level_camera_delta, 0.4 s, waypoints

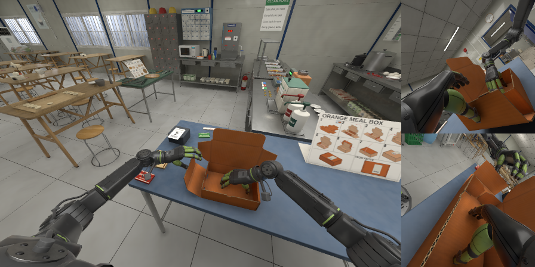R 166 611 354, 0 100 9, -96 -2 27, 96, tips 16 -13 122, 21 106 124, 4 110 125, -13 107 121, -28 105 102. L -34 499 421, 78 63 8, -62 78 -4, 80, tips 15 0 126, 21 -92 126, 4 -97 125, -13 -97 122, -27 -93 108. Base. Camera 626, 0 61 80, 100 0 0

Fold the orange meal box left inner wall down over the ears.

R502516496498500498495t501505501i500499501m500493502r500500500l500500500 L443500514501503512473t500487498i500517500m500518500r500516500l500512502 B500500500
